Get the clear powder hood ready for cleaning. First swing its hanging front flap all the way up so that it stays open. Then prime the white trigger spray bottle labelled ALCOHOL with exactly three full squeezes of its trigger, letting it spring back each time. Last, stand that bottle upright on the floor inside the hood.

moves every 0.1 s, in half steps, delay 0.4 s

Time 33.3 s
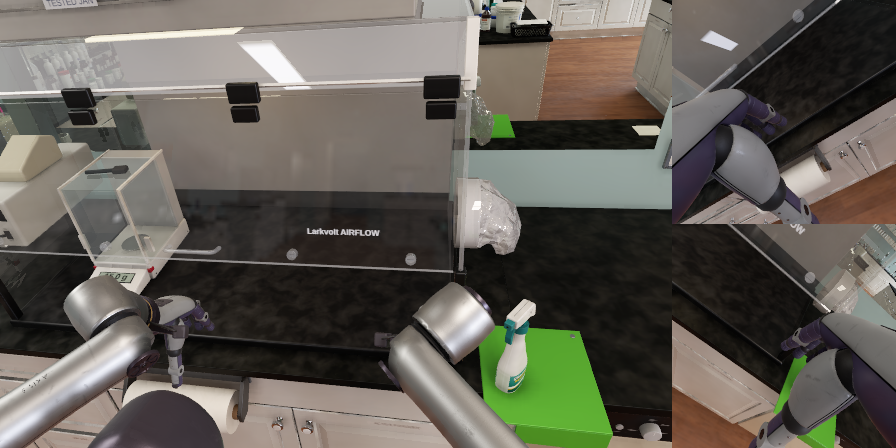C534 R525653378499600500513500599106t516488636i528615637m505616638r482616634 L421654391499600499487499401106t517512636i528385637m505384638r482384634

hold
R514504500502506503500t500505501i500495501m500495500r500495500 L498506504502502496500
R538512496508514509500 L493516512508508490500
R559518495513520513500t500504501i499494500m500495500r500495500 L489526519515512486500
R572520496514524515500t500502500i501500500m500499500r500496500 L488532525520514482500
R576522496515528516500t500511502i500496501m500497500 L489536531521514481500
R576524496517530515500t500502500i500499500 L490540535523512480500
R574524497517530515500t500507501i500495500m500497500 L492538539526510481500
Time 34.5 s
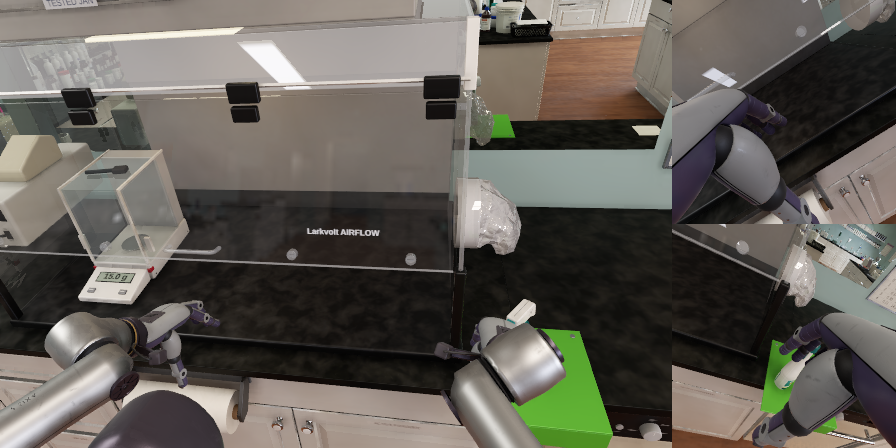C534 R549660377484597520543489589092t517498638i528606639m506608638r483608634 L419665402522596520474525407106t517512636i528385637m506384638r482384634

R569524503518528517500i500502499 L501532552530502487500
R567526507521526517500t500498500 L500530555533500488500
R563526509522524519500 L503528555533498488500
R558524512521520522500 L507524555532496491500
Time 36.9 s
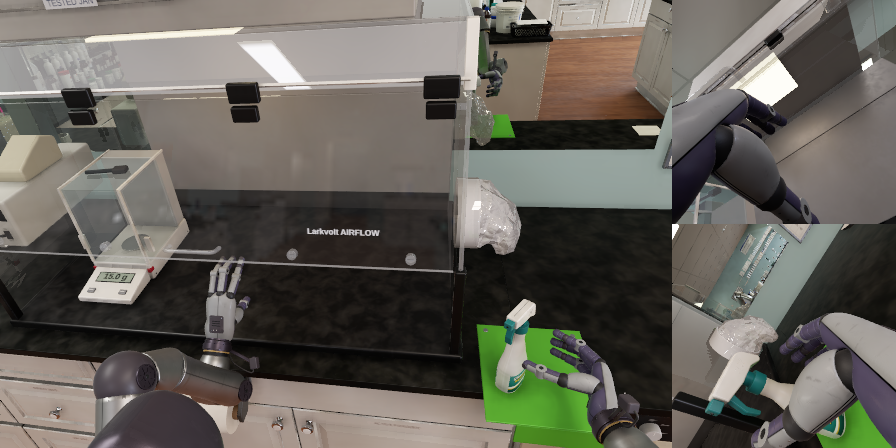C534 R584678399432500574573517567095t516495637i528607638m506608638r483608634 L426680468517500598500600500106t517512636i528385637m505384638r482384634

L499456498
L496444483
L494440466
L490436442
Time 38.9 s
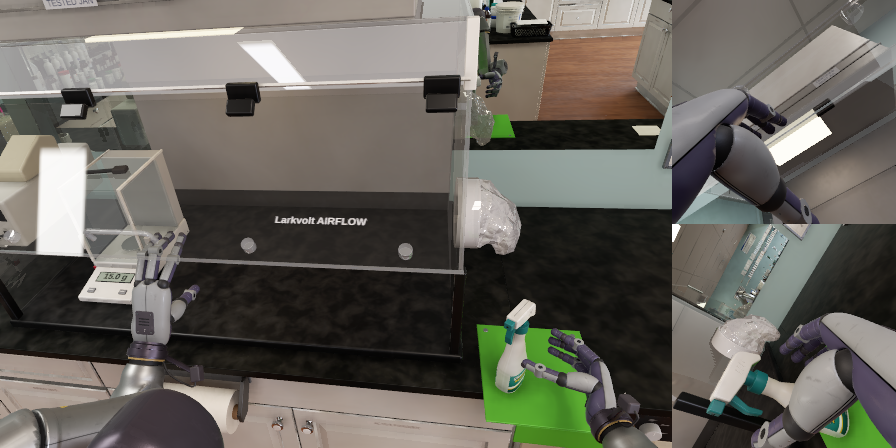C534 R584678399432500573572517567095t516495637i528607638m506608638r483608634 L417623417520499598501600501106t517512636i528385637m506383638r482384633

L490380471508500502500
L492378477510498501500m500485493
L492378481512498500500m500483493
L493378486512498500500
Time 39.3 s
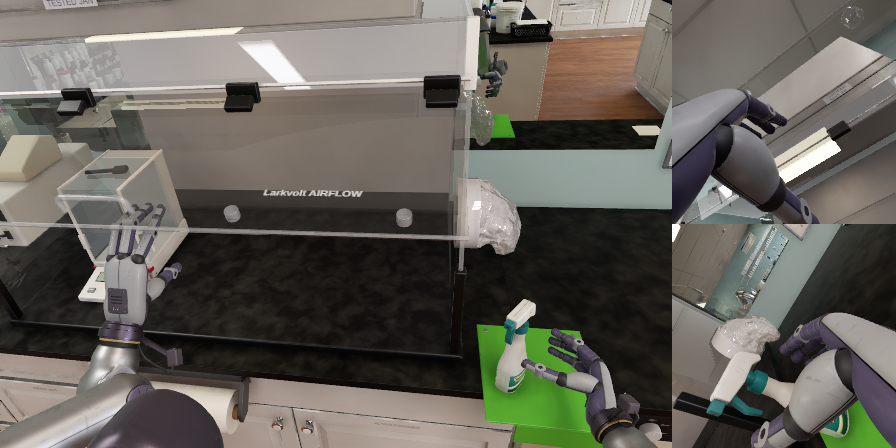C534 R584678399432500574572517567095t516495637i528607638m506608638r483608634 L416603411521496598500600504106t517512636i528385637m506384638r482384633

L493380493510498501500m500481493
L496384501510498501500m500480493r500498500
L496386508509496499500i501492498m500476493
L496392512509496499500i501487496m500472493r499490498
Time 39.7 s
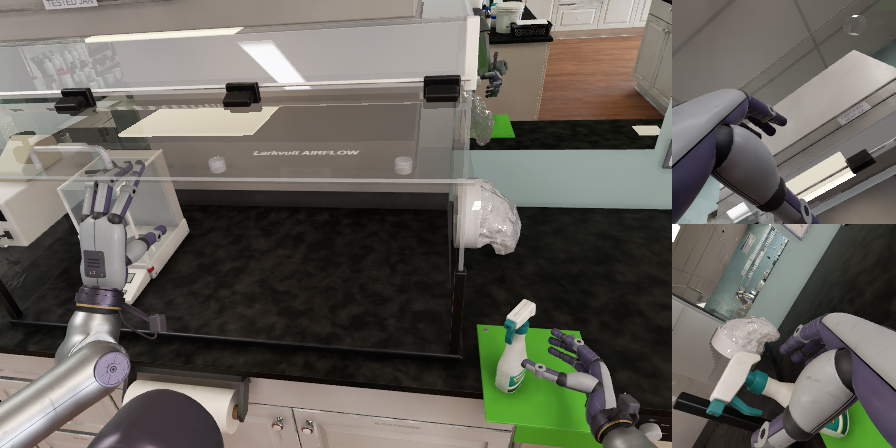C534 R584678399432500574572517567095t516495637i528607638m506608638r483608634 L416581410521490597502599510106t517512636i528388638m505387638r483386634

L497404514511498498500i502483495m500469494r499487497
L497414514511498498500i502480494m500468493r499485497
L499422520509498499500i502478492m500467493r498484496
L500436522507498500500i502477492m500468493r498484496
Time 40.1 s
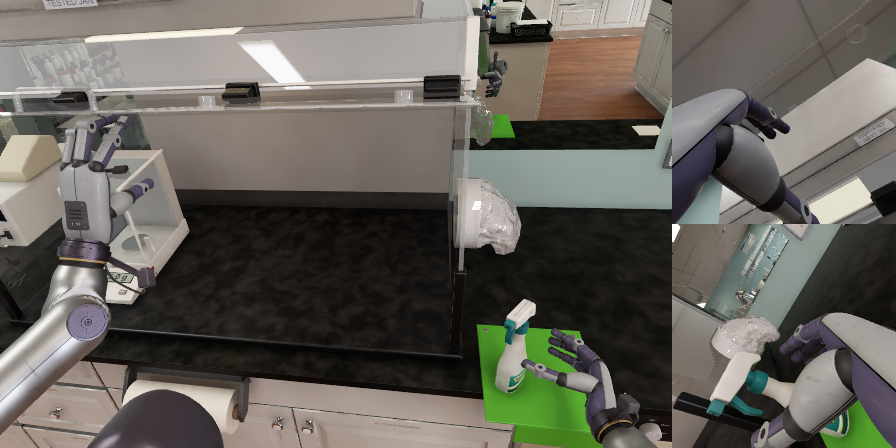C534 R584678399432500574573517567095t516495637i528607638m505608638r483608634 L417561413520485597502599514100t517512636i527398641m505394636r483395636

L502446521504498499500i502478491m500469493r499485496
L502466513503498501500i502481492r499489497
hold
Lm500475493r500496499
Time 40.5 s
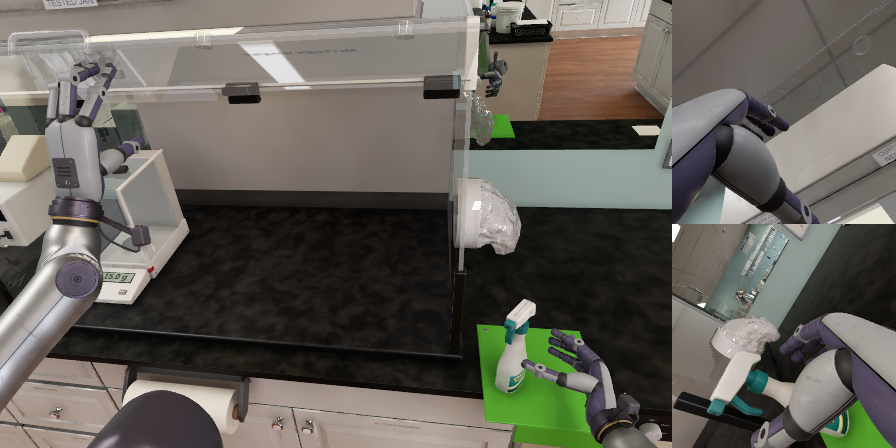C534 R584678399432500574573517567095t516495637i528607638m505608638r483608634 L417546416518479596503598521106t517512636i528389638m506386636r482385634

Li501490495m500476494r500498499
Li501492496r500499500
L503492512i501494497m500477495r500501500
L504488517i501495497m500477494r500503501
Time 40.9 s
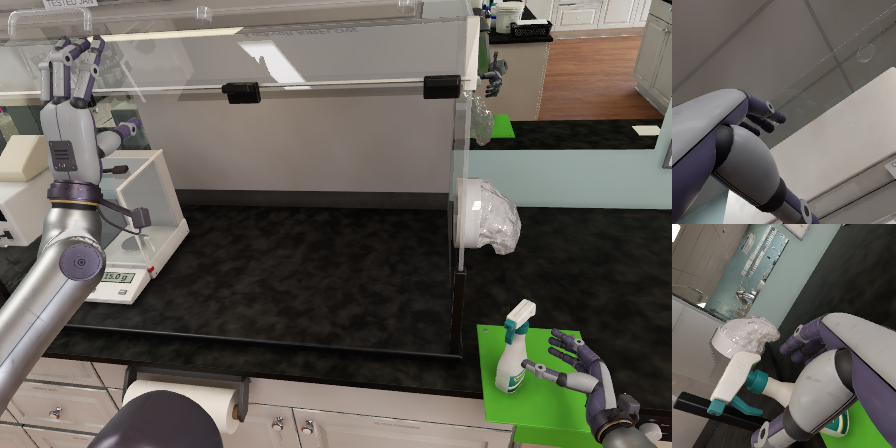C534 R584678399432500574572517567095t516495637i528607638m505608638r483608634 L417543417517476595504597524106t517512636i529380635m506382636r482377632

L503486519i500497498m500477494r500505501
L504488521i500498499m500476494r501506502
L504490521
L504490521i499506503r500503501
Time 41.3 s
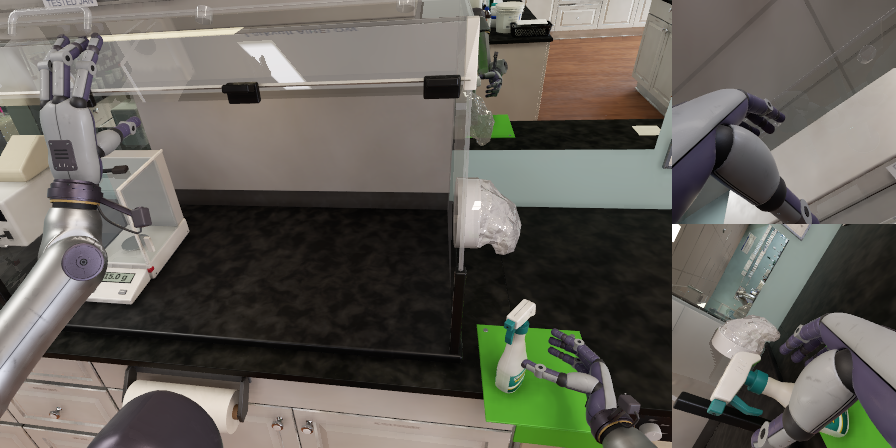C534 R584678399432500574572517567095t516495637i528607638m505608638r483608634 L417541417517475595504597525106t517513636i529380634m505384638r482377632

L504490521
L504490524i499510504
L505492526i499512504
L501502502500500500500i499511503m500470492
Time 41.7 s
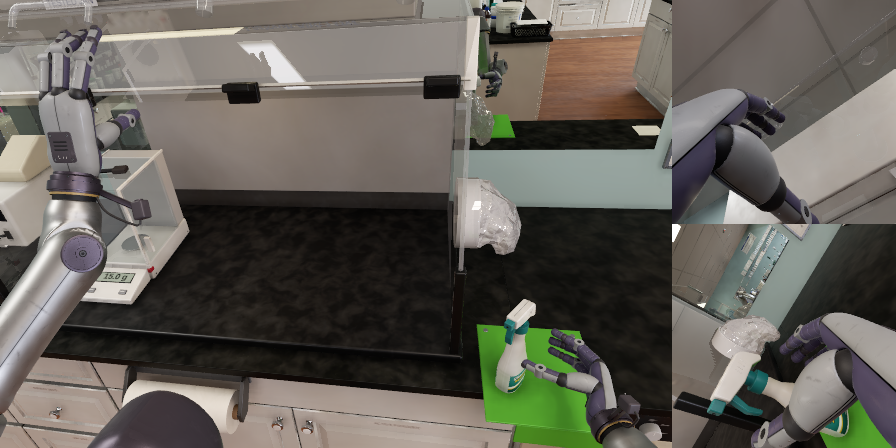C534 R584678399432500574572517567095t516495637i528607638m506608638r483608634 L417539418517474595504597525106t517512636i529380634m505386638r482383634

Li499509502m500467491
L499504510492500503500i500495499m500474491
L504504517i501490498m500481493
Li501490497m500484494
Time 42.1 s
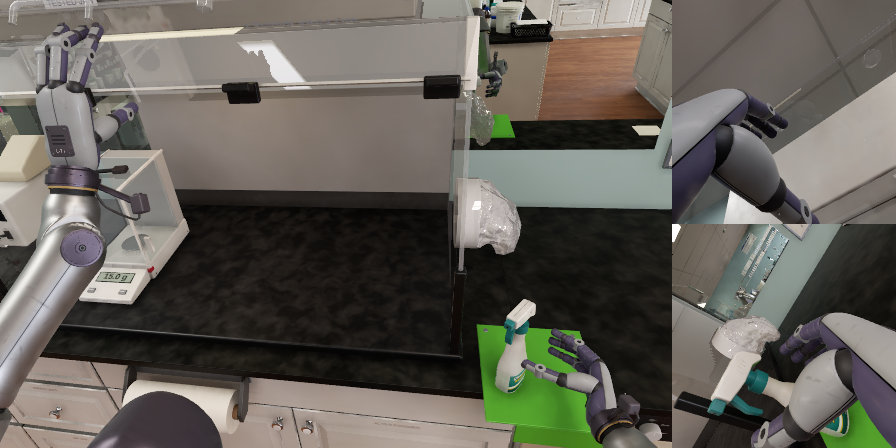C534 R584678399432500574572517567095t516495637i528607638m505608638r483608634 L417537417517471594505596529106t517512636i528394640m506383638r482384634

Lm500485495
R499500503t500504500i500496500m500497500r500497500 L502510511m500486496
R493498514t500505500i499494500m500495500r500495500 L499536496m500488497
R483496525500502500500t500505500m500495500 L496564479m500492498
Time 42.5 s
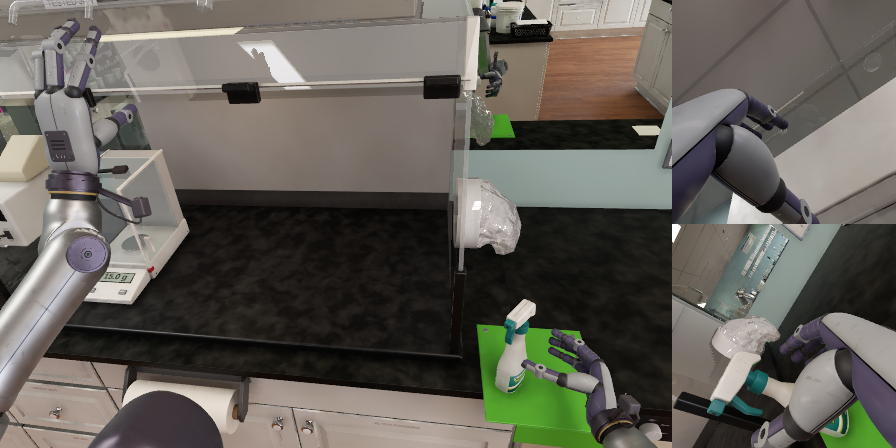C534 R584678399432500574572517567095t516495637i528607638m506608638r483608634 L417538416517470594505596529106t517512636i528387638m506376636r482384634

R476496533t500501500i500499500m500499500r500496500 L492586474m500512503
R475498535500502500500t500510501i500494501m500497500 L492596477m500517504
R478498531t500502500i500499500m500498500r500498500 L492600484m500515503
R479498526t500506500i500496500 L491604487m500508502
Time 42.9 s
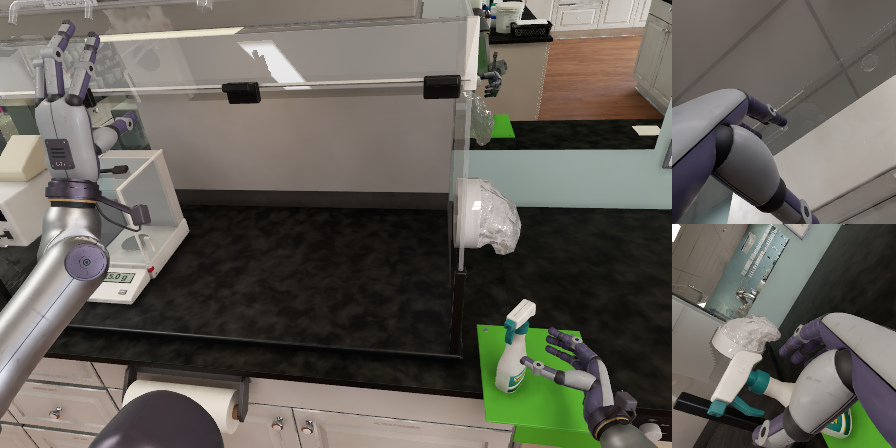C534 R582677402433500574573517566086t517500637i527602638m506603638r483604634 L416544414517472595505596527106t517513636i528385637m505365633r482384634

R483500521t500497500i500502500 L490602492
R488500515t500497500 L491596497
R492500510i500502500 L493590500
L494578502
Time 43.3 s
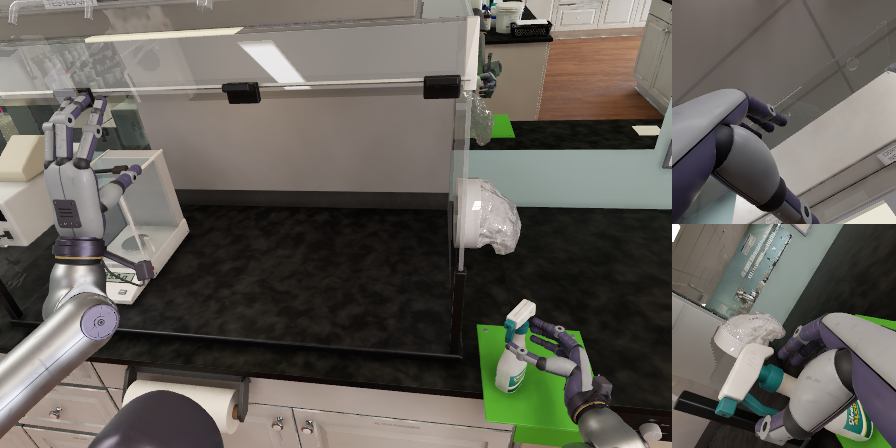C534 R577677409433500574573517566078t517505637i527599638m506601638r484601634 L413565408517473595505596527106t517512636i528385637m506383637r482384634

R500500500 L495566503
L497550502
L499528503
hold
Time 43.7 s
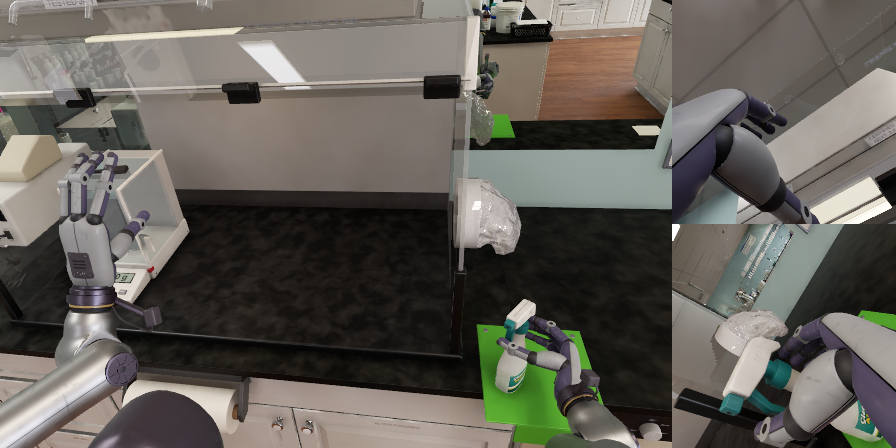C534 R575677411433500574573517566082t517503637i527600638m506601638r484601634 L411583407517473595504596526106t517512636i528385637m506384638r482384634

hold
hold
Rt501508500i499492500m500491500
Rt503525500i499486500m500488500
